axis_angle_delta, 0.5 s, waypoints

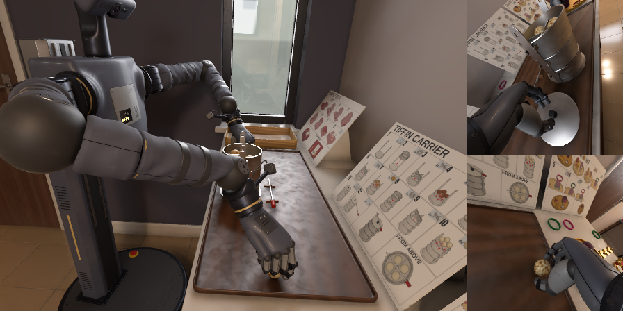R 601 -292 30, 6 8 -100, 80 -60 1, 27, tips 15 17 124, 15 76 126, 7 44 74, -10 40 66, -21 39 60. L 451 192 52, 0 0 -100, -75 67 0, 30, tips 15 -25 124, 24 -69 125, 6 -69 126, -10 -40 66, -21 -39 59. Base. Camera 574 -708 454, -15 91 -39, 98 18 3

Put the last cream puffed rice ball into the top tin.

right position: 0.1 0.0 0.0; rotation: -0.26 0.86 -0.44 0.3; gripper: 1.7; thumb: 0.1 0.5 0.0; index: 0.0 -0.9 0.0; middle: 0.0 0.0 0.0; ring: 0.0 -0.1 0.0; little: 0.1 0.0 -0.1
left position: 0.0 0.0 0.0; rotation: 0.20 -0.26 0.94 0.4; gripper: 3.0; thumb: 0.0 0.0 0.0; index: 0.0 0.0 0.0; middle: 0.0 0.0 0.0; ring: 0.0 0.0 0.0; little: 0.0 0.0 -0.1
base: 0.0 0.0 0.0
